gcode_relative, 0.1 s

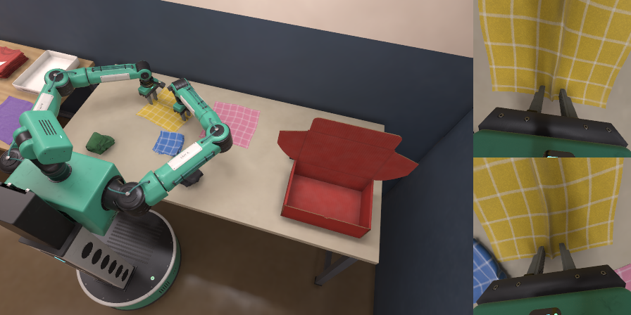R 649 -187 833, 0 1 -100, 97 -26 0, 30. L 702 31 833, 0 0 -100, -97 24 0, 30. Base. Camera -249 -738 2019, 52 15 -84, 30 -95 1

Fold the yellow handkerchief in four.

T1 G91 G1 X-1.5 Y0.6 Z0.0 A0.0 B0.0 C0.0 S23.9
T2 G91 G1 X-1.3 Y1.2 Z0.0 A0.2 B0.2 C-0.1 S23.7
